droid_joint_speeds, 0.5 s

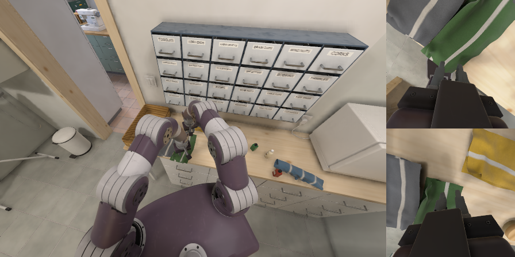R joints -1 41 44 55 -12 31 13, 559 -208 70, 15 -10 -98, -6 -99 10, 24. L joints -41 52 12 89 -10 23 48, 411 -100 69, 10 0 -100, -5 -100 -1, 30. Torso joints 808. Base. Head -20 52. Camera 14 -28 828, 58 -21 -78, -34 -94 0

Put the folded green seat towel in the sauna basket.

[0.01, -0.10, 0.11, 0.03, -0.12, -0.09, 0.62, 0.70, -0.03, -0.06, 0.02, 0.08, -0.01, -0.13, -0.48, 0.68, 0.000, 0.000, 0.000, 0.000, 0.00, 0.00]
